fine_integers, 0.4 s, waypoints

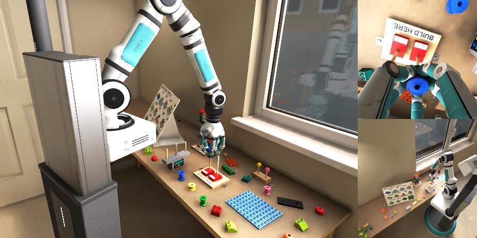R 414 -183 116, 0 1 -100, 77 63 0, 14, tips 0 -14 146, 13 -4 147, 9 13 146, -10 13 147, -14 -5 146. Base. Camera -378 -687 619, 71 62 -35, 66 -75 1
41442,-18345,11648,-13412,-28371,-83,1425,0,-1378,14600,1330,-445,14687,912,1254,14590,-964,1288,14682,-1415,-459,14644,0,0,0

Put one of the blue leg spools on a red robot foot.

41426,-18384,5665,-13411,-28375,-82,0,0,172,13665,-970,355,13187,-488,-346,13290,502,-727,13123,785,241,13244,0,0,0
